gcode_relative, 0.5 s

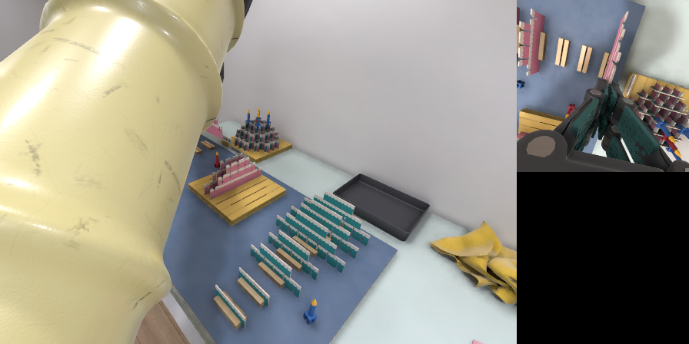R 979 48 960, -1 0 -100, 85 -53 -1, 1. Camera 232 -288 1229, 83 18 -53, 25 -97 6

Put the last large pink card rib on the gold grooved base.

G91 G1 X-35.7 Y-25.5 Z62.8 A0.0 B-0.1 C-13.2 S0.0
